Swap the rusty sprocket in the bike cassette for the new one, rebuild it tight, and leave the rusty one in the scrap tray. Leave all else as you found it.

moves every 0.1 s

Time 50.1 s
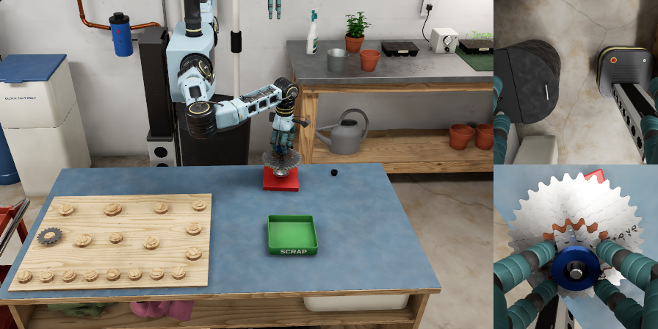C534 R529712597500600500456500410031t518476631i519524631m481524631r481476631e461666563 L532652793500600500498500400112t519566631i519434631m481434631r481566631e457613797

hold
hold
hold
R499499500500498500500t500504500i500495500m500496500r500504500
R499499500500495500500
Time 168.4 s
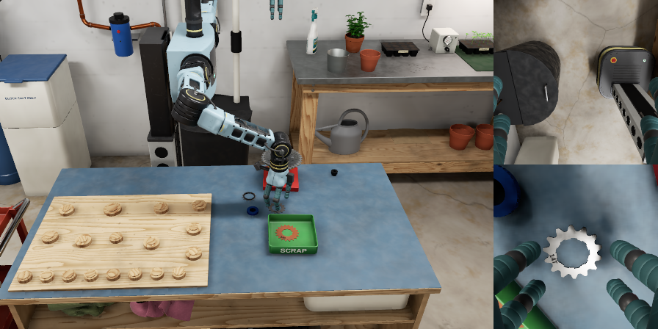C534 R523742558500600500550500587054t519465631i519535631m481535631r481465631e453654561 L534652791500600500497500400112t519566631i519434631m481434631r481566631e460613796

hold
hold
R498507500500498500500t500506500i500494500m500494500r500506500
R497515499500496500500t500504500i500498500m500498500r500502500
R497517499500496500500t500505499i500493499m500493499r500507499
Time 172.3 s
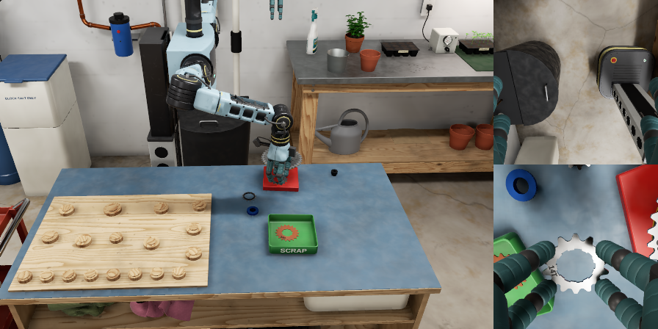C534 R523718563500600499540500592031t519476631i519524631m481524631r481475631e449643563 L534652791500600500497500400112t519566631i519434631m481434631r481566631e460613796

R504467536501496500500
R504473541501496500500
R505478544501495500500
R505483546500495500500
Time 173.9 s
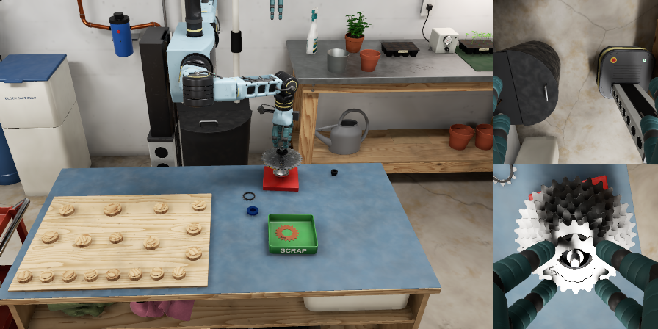C534 R528707597501600500529500596031t519476631i519523631m481524631r481475631e460642564 L534652791500600500497500400112t519566631i519434631m481434631r481566631e459613796

R499508499
R498511499
R498511499
R498510500
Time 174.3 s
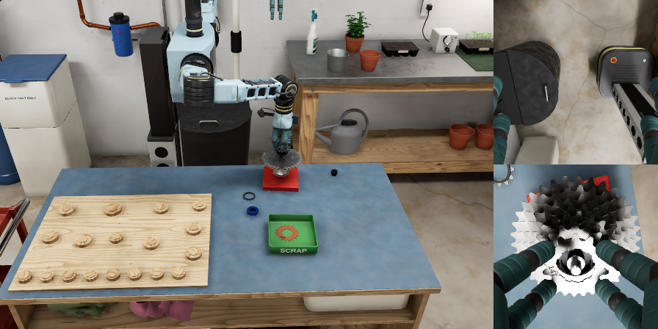C534 R528711597500600500529500596031t519476631i519523631m481524631r481475631e460643564 L534652791500600500497500400112t519566631i519434631m481434631r481566631e460613796

R499508500
R499506500
R499506500
R499505500
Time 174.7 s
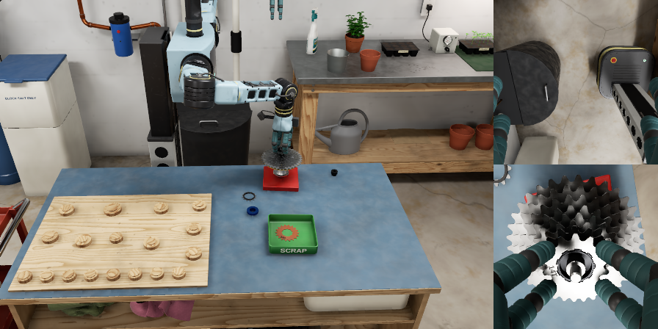C534 R529713597500600500529500596031t519476631i519523631m481524631r481475631e461643564 L534652791500600500497500400112t519566631i519434631m481434631r481566631e460613796

R499504500
hold
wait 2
Rt500503499i500496499m500495499r500505499
Rt500499499i500500499m500499499r500501499
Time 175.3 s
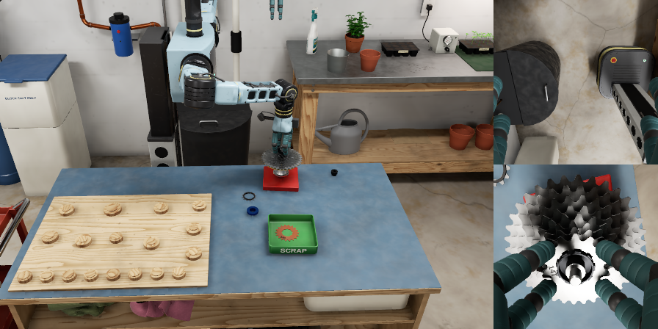C534 R529714597501600500529500596031t519476631i519523631m481524631r481475631e461643564 L534652791500600500497500400112t519566631i519434631m481434631r481566631e460613796

Rt500495500i500505500m500504500r500496500
Rt500494500i500507500m500506500r500495500
hold
hold
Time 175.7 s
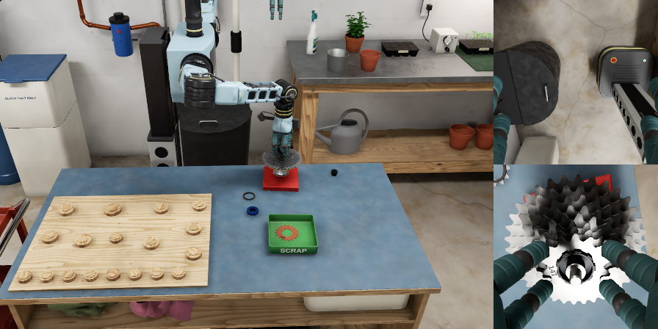C534 R529714597501600500529500596041t519471631i519529631m481529631r481471631e461643564 L534652791500600500497500400112t519566631i519434631m481434631r481566631e460613796

Ri500501500m500501500
hold
R498496500
R498488500
R494481496
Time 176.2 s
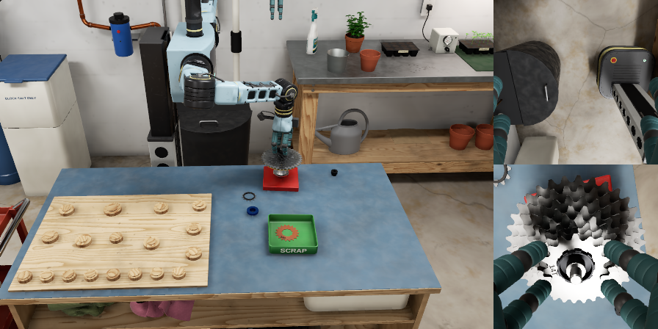C534 R528713597500600500529500596043t519470631i519530631m481530631r481471631e460643564 L534652791500600500497500400112t519566631i519434631m481434631r481566631e460613796

R488476491500502500500
R481478486500503501500e476515494
R474487481500504501500e470493500
R469497477500506501500
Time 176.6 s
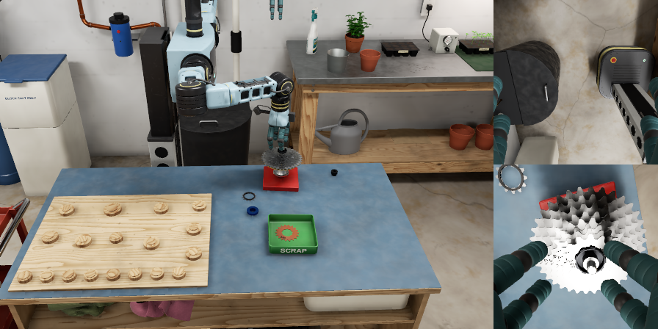C534 R524706593500600500531500595043t519470631i519530631m481530631r481471631e453646562 L534652791500600500497500400112t519566631i519434631m481434631r481566631e460613796

R465505474500508500500
R461513471500510500500
R458521468500511500500
R458530467500511501500
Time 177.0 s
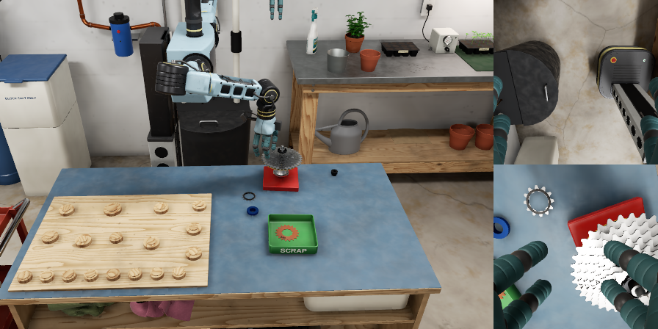C534 R511710584501600500541499591043t519470631i519530631m481530631r481471631e439633568 L534652791500600500497500400112t519566631i519434631m481434631r481566631e460613796

R462539470500511501500
R469547477500511501500
R478553484500511500500
R487554491499511500500
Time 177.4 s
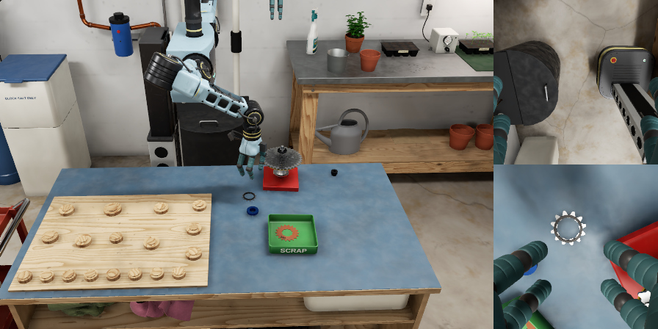C534 R500725575500600501553499585043t519470631i519530631m481530631r481471631e435630570 L534652791500600500497500400112t519566631i519434631m481434631r481566631e460613796

R493550496499509500500
R497539499499507500500
R498526500
R499513501500503500500
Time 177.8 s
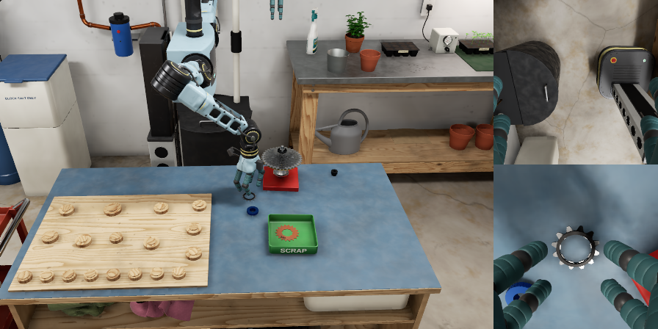C534 R499740574500600500560500580043t519470631i519530631m481530631r481471631e441635566 L535652791500600500497500400112t519566631i519434631m481434631r481566631e460613796

hold
hold
hold
R499508500t500502500i500498500m500498500r500502500
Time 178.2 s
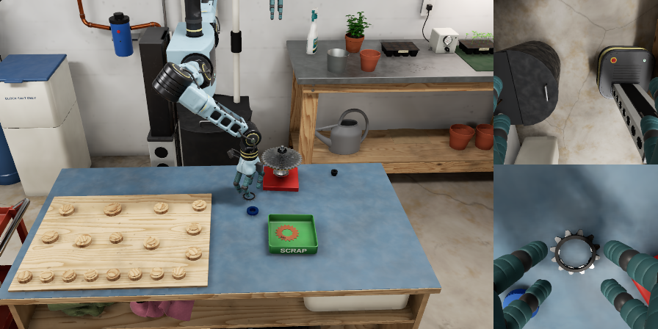C534 R499741574500600500562500579043t519470631i519530631m481530631r481471631e441636566 L534652791500600500497500400112t519566631i519434631m481434631r481566631e460613796

R500515499499499500500t500504500i500495500m500495500r500505500
R499517499t500504500
R499514500t500504500i500495500m500495500r500505500
Rt500504500i500495500m500495500r500505500
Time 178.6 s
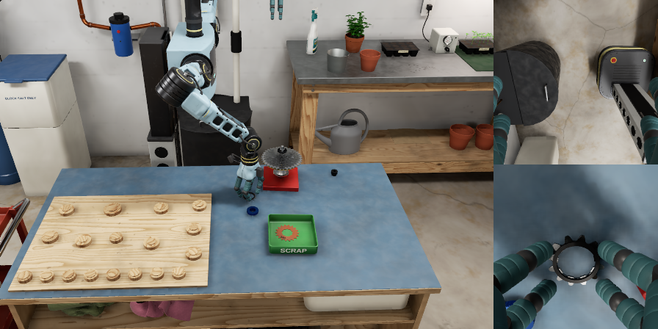C534 R499747574500600500561500579033t519475631i519525631m481525631r481476631e443639565 L534652791500600500497500400112t519566631i519434631m481434631r481566631e460613796

Rt500504500i500495500m500495500r500504500
Rt500504500i500495500m500495500r500504500
Rt500504500i500495500m500495500r500504500
Rt500504500i500495500m500496500r500504500
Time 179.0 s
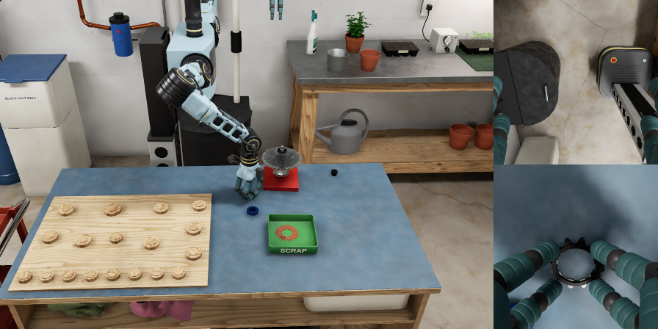C534 R499747574500600500561500579022t519480631i519519631m481519631r481481631e444640564 L534652791500600500497500400112t519566631i519434631m481434631r481566631e460613796

Rt500504500i500495500m500496500r500504500
Rt500504500i500495500m500496500r500504500
Rt500504500i500495500m500496500r500504500
Rt500504500i500495500m500496500r500504500
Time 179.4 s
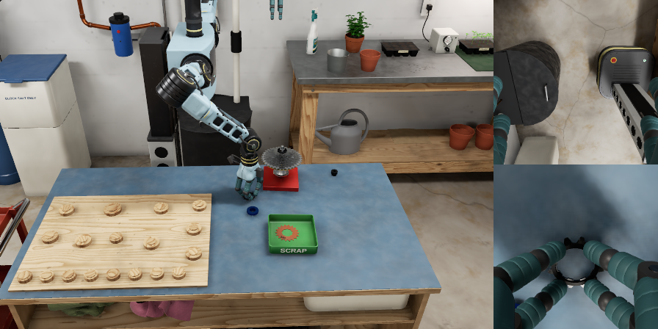C534 R499747574500600500561500579012t519485631i519514631m481515631r481484631e444640564 L534652791500600500497500400112t519566631i519434631m481434631r481566631e460613796

R499500500t500504500i500500501m500496500r500499500
Rt500501500i500496499m500497499r500503499
Rt500504498i500492496m500492497r500508497
Ri500492496r500509497
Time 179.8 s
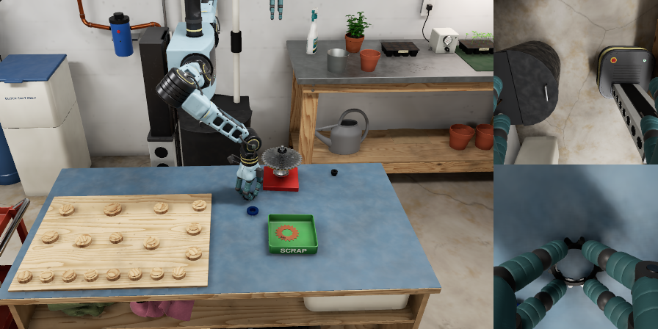C534 R499747574500600500561500579010t519486631i519513631m481514631r481484631e444640564 L534652791500600500497500400112t519566631i519434631m481434631r481566631e460613796

hold
R499500500
R499499500t499503499
R499498500
R499496500
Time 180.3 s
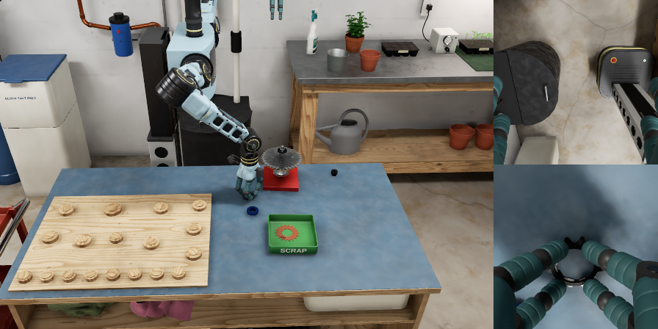C534 R499747574500600500561500579009t519487630i519513631m481514631r481484631e444640564 L534652791500600500497500400112t519566631i519434631m481434631r481566631e460613796

R499491500
R499486500500498500500
R500473501500494500500
R500455501500491500500
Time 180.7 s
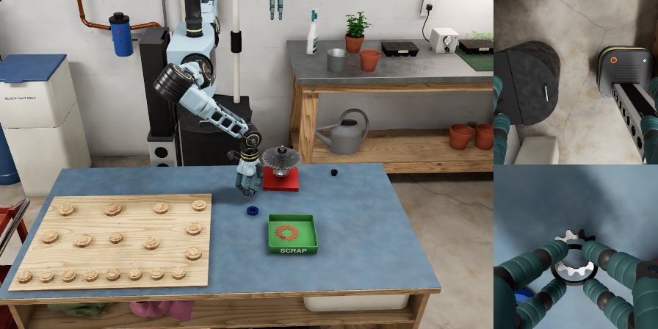C534 R499741574500600500558500582009t519487630i519512631m481514631r481484631e442637566 L534652791500600500497500400112t519566631i519434631m481434631r481566631e460613796

R503441504500488500500
R507433507500487500500
R514434513501486500500
R522437519501486500500
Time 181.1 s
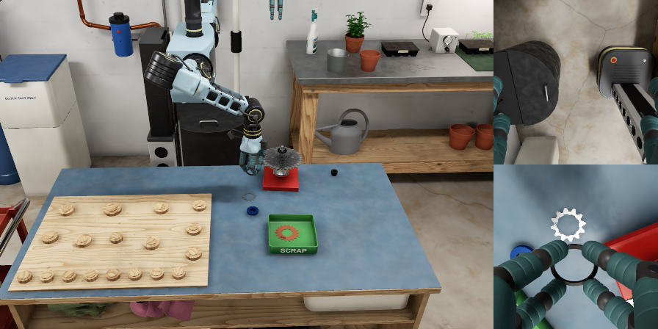C534 R502719577500600499545500589009t519487630i519512631m481514631r481484631e435629571 L534652791500600500497500400112t519566631i519434631m481434631r481566631e460613796

R531448526501486500500
R541463533500486500500
R543479535500488500500
R537491530501491500500
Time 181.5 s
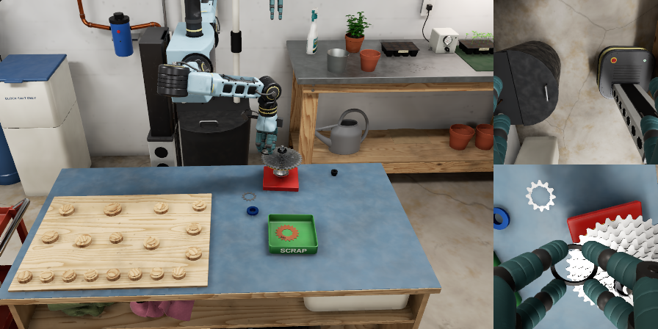C534 R516706587500600499530501595009t519487630i519512631m481514631r481484631e442635566 L534652791500600500497500400112t519566631i519434631m481434631r481566631e460613796

R529498524501493500500
R523501519501495500500e531537490
R520501517500495499500e528501501
R519502516500496499500e525479507
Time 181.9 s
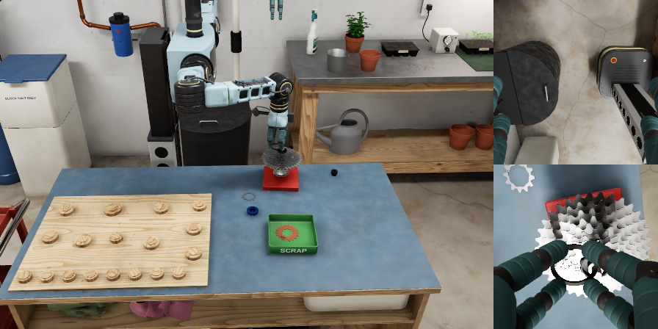C534 R524707593499600499524501597009t519487630i519512631m481514631r481484631e454646562 L534652791500600500497500400112t519566631i519434631m481434631r481566631e460613796

R518502517500495499500
R513501514
R507500507501498499500
R502500502
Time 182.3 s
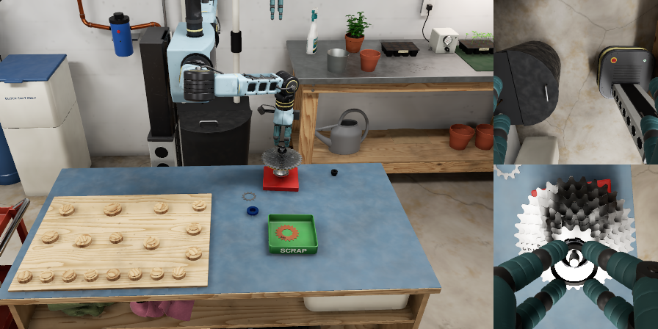C534 R529707597500600499520501598009t519487630i519512631m481514631r481484631e460639565 L535652792500600500497500400112t519566631i519434631m481434631r481566631e460613796

hold
hold
hold
R499503500
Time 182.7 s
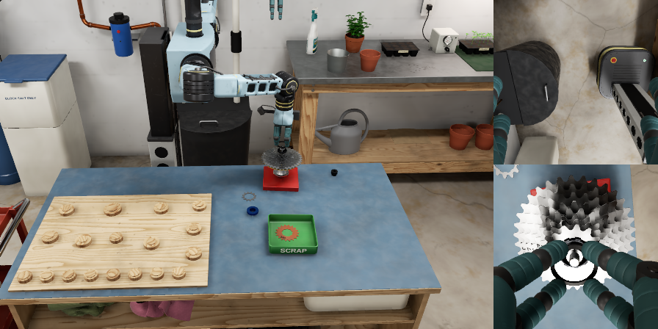C534 R529707597500600500520500598009t519487630i519512631m481514631r481484631e460639565 L534652791500600500497500400112t519566631i519434631m481434631r481566631e460613796

R498508500
R498511500
R498511500
R498509500
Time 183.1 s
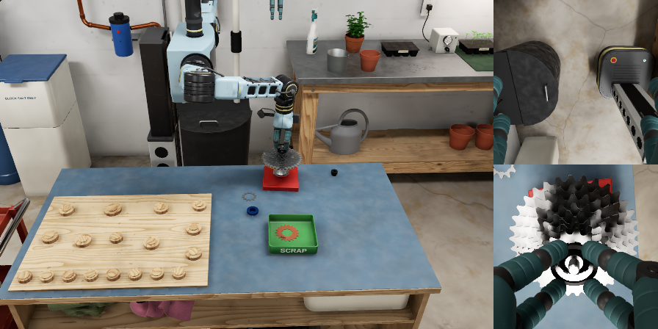C534 R529711597500600500520500598009t519487630i519512631m481514631r481484631e461640565 L534652791500600500497500400112t519566631i519434631m481434631r481566631e460613796

R498507500
R499507500
R499506500
R499504500
